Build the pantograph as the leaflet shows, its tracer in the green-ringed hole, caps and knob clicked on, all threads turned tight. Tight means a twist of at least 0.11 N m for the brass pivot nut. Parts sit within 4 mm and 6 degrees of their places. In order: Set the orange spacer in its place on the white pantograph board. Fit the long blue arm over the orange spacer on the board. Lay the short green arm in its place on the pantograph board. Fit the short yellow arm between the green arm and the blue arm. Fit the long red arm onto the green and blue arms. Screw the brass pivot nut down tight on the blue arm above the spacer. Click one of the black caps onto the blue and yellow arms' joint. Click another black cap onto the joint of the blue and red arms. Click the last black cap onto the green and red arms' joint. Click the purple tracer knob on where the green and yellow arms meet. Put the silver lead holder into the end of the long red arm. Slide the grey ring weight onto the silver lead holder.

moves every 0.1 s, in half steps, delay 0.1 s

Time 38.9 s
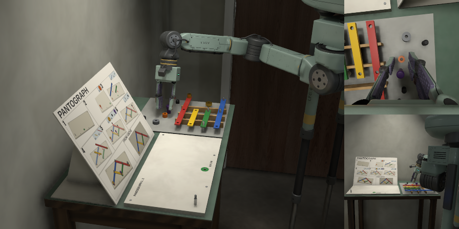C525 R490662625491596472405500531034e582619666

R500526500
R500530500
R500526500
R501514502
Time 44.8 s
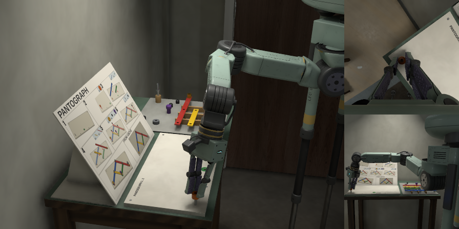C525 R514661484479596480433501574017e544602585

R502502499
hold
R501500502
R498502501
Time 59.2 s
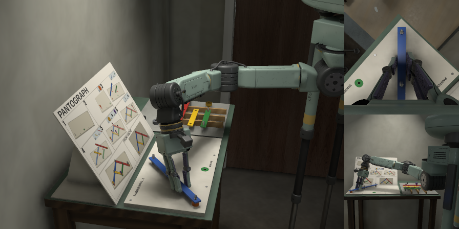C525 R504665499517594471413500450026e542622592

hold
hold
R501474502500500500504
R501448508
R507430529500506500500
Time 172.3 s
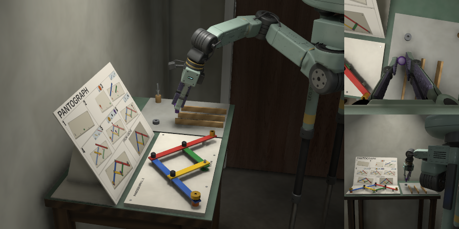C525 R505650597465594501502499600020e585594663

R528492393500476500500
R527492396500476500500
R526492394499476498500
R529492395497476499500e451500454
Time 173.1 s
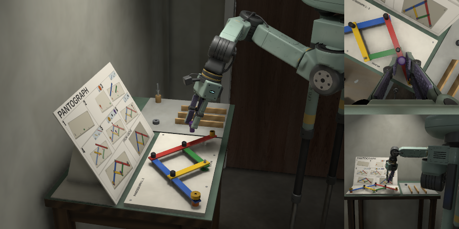C525 R517646553467594489468500595020e564591643

R526496398500476500500
R526508405498478501500
R522522421498482501500
R513534450498488501500
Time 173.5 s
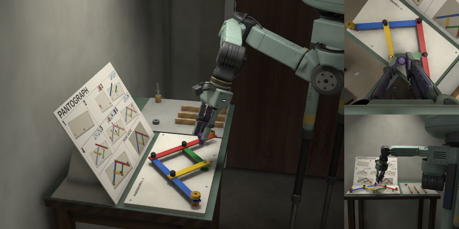C525 R521646534469594485454500589020e558590632

R505538479
R500526496
R502510499
hold
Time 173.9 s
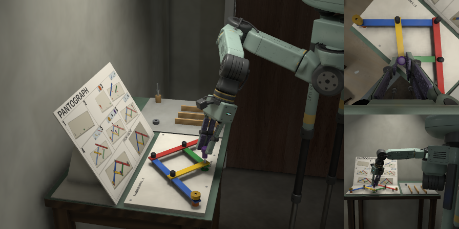C525 R523653527470594482450500586020e554593628

hold
R500504500
R500510500
R500514500
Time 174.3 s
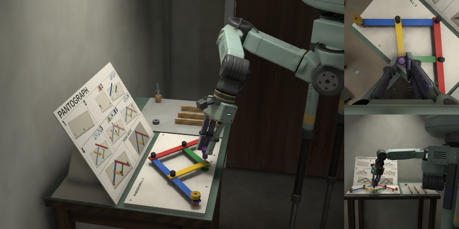C525 R523653527470594482450500587020e554593628

R500514500
R500514500
R500512500
R500508500500498500500
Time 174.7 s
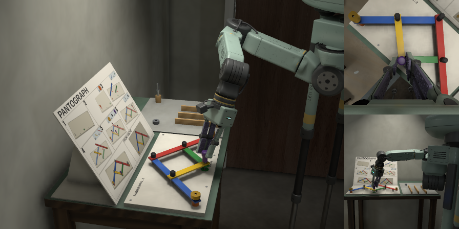C525 R523656527470594482450500587020e554594628

hold
hold
R500506500
R498510501
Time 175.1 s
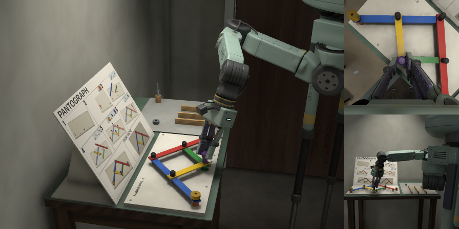C525 R523657527470594482449500586020e554595628

R498516501
R497520499
R497524499
R496526500
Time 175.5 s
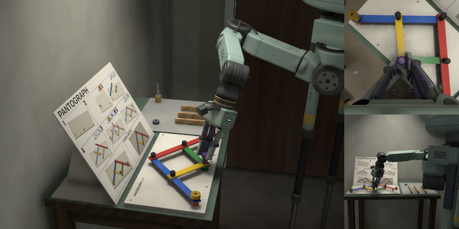C525 R523657527469593482449500586020e554595628

hold
hold
R499516503
R500506504
R501498504
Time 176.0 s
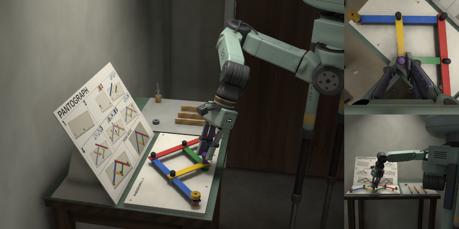C525 R523658527469593481449501586020e554595628

R501494502
R500492500
hold
hold
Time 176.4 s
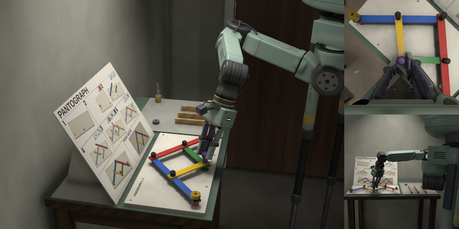C525 R523657527470594482449501586020e554595628

hold
R501502502
R500504500
R500504500
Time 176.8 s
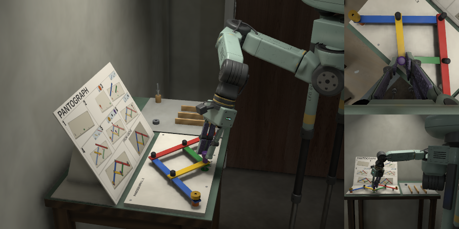C525 R523657527470594481449501586020e554595628

hold
hold
R500500500502500499512
hold
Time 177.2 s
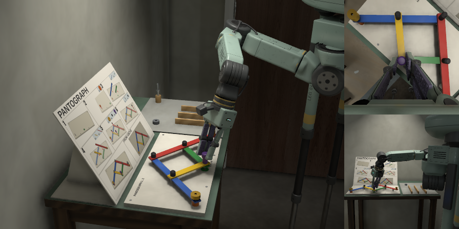C525 R523657527470594482449501586020e554595628

hold
hold
hold
hold
R499474503
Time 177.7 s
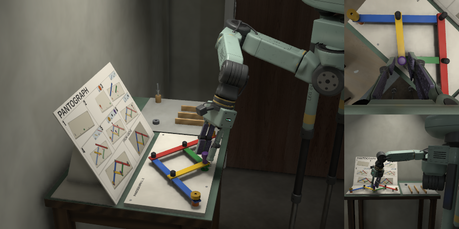C525 R523657527471594482449500586032e554595628

R497450510500502500500
R489438534500508500497
R481446563500514500497
R472464590500518500500
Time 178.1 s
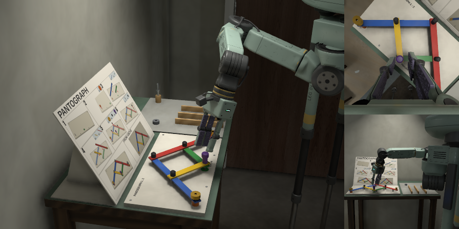C525 R522648532470594483452500588030e558590633

R468482604500520500500
R466492609500522500500
R465494607500524500500
R466494609500524500500
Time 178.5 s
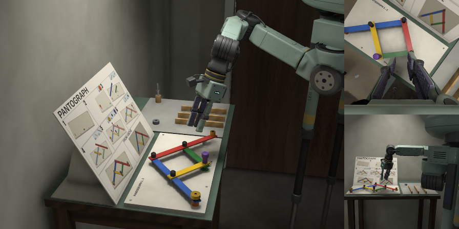C525 R516644550468594487464500593029e565590644

R468494608502522499500
R467494606502522499500
R466494609502524499500
R465494607500522500500
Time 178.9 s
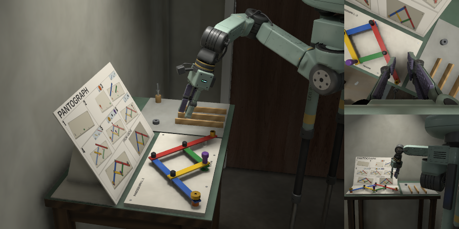C525 R509642573466594493480500598029e576591655

R466494609500522500500
R466494609500522500500
R467494606503524501500e533510526
R467492606503524501500
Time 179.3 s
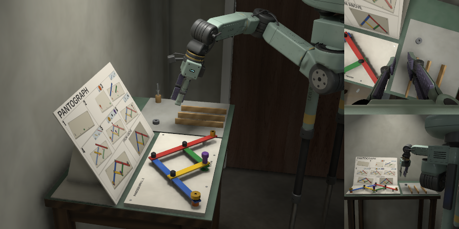C525 R502641596466594498496501600029e584592663

R467492606502524499500
R466492609500522500500
R467494611500522500500
R467494611501524502500
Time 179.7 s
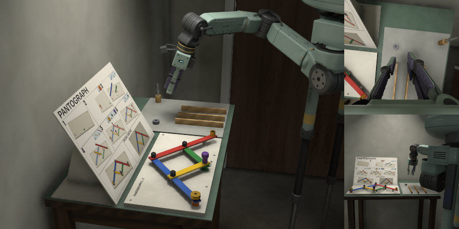C525 R495639618466594504512500599029e590594666

R466494609503524501500
R467494606502522499500
R467494606500522500500
R468500602501522502500
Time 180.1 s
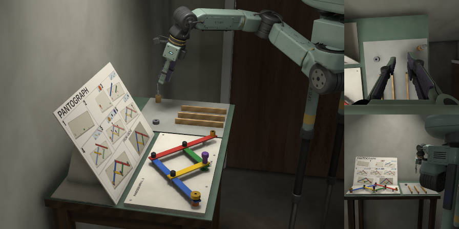C525 R487638643468594510530500595029e591595667

R470506592501520502500
R481522563503514501500
R490532529
R496524508
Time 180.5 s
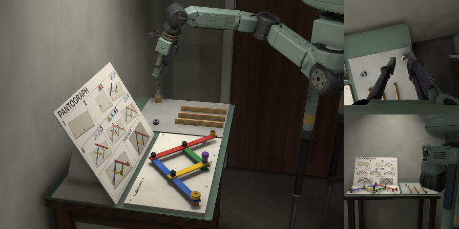C525 R483640659469594514541500591029e589597667

R498510501500500500500
R500502500
hold
R500504500
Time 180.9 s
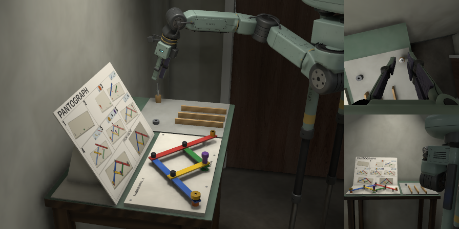C525 R482643660469594514542500591029e589598668

R500520500
R500540500
R500550500
R501544497
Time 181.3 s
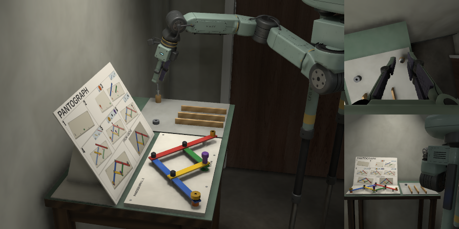C525 R482648660469594514542500591029e590601669

R502526499
R500508500
hold
hold
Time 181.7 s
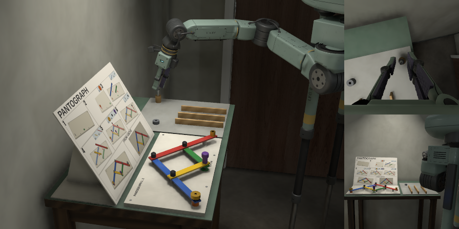C525 R482653660469594514542500591029e590603669

hold
hold
R500500500500500500471
hold
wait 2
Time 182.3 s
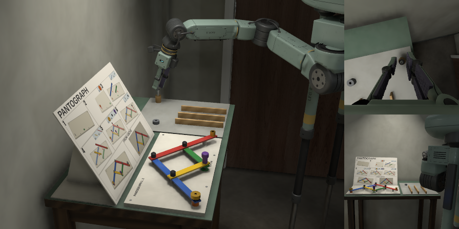C525 R482653660469594514542500591017e590603669

hold
hold
hold
hold
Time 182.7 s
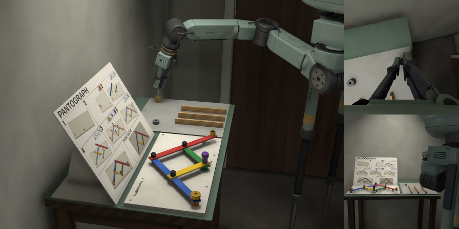C525 R482653660469594514542500591007e590603669

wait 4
R499500498
hold
hold
R499474498
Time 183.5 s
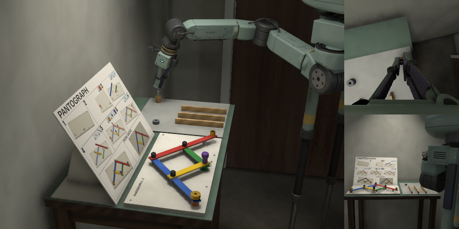C525 R482653660469594514542500591007e590603669

R500446496
R508420482500498500500
R520418463500492500500
R536440435500486500500
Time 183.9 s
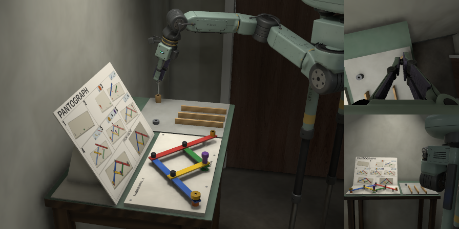C525 R483641658469594514540500591007e590598668

R550474411498482501500
R555496401498480501500
R556498398497480499500
R558498397497478499500
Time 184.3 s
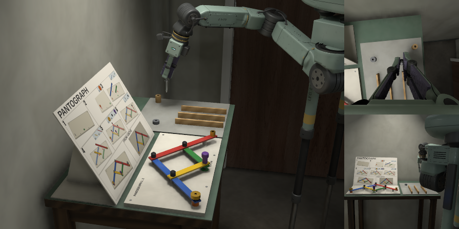C525 R493636640466594510528500596007e595593669

R558498397497478499500
R556498398497480499500
R556500398497480499500e494498496
R557500395497478499500e489498493
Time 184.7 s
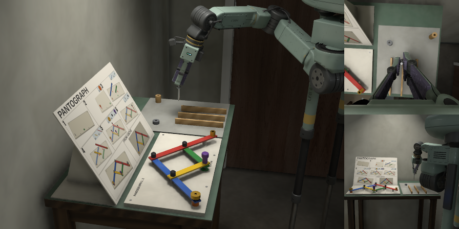C525 R505635618465594504514501599007e598591669

R556498398497478499500e486496490
R556498398499478498500
R557498395499478498500
R555498396497480499500
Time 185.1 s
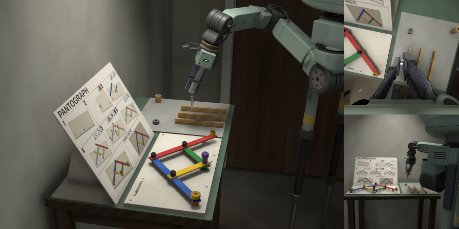C525 R517635597465594498498501600007e596590668

R554498399497480499500e456506480
R552502404497480499500e443524479
R548510412497482499500e446520475
R534524438497488499500
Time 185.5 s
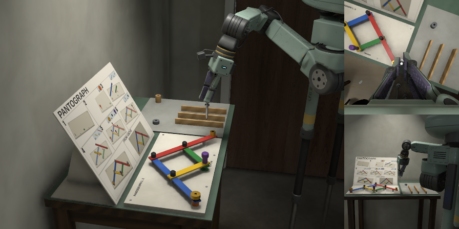C525 R529635574466594492483503598007e584590662

R517534470500492500500
R505526492
R501512497
hold
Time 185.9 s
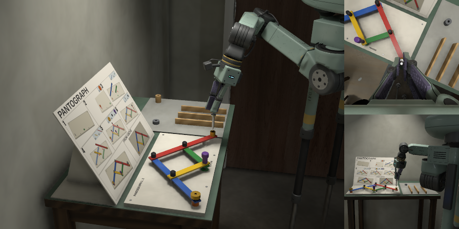C525 R532640570467594491479503598007e582592661

hold
R498504501
R498510501502500499500
R498514501
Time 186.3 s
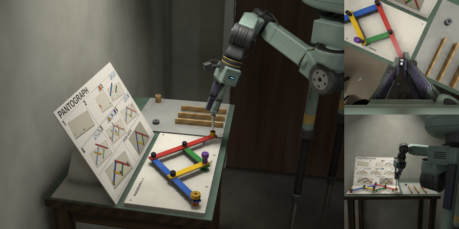C525 R531641570467594491479503598007e582592661

R500516500502500499500
R500522500
R500526500
R501528502
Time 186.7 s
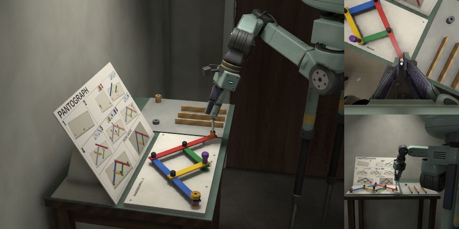C525 R531645570467594492479501598007e581593660

R501528502
R498524501
R498518501
R500514500
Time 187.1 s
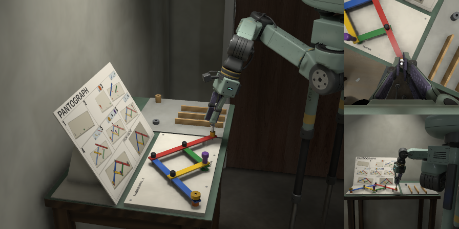C525 R531650570467594492479502598007e581595661

R500508500
hold
hold
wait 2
R500500500500500500519
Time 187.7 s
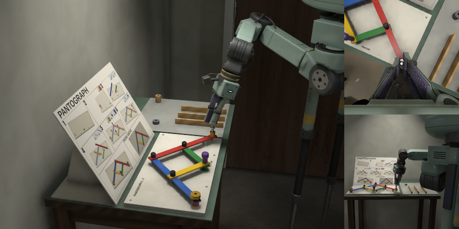C525 R531651570467594492479502598007e580596661

hold
hold
hold
hold
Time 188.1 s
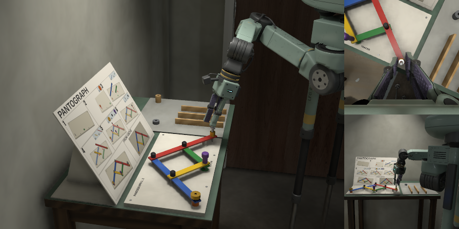C525 R531651570467594492479502598026e580596661

hold
hold
hold
hold
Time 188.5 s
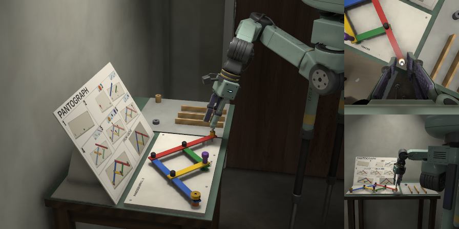C525 R531651570467594492479502598026e580596661

R500474500500500500514
R497448503
R482430515499504498500
R463434531501508497500
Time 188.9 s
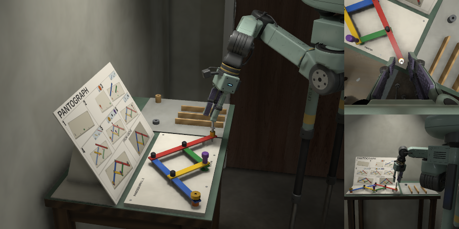C525 R530642572468594492480502598039e582592661

R439470548501512497500
R421510562502516495500
R415536568502516495500
R413538571502516495500
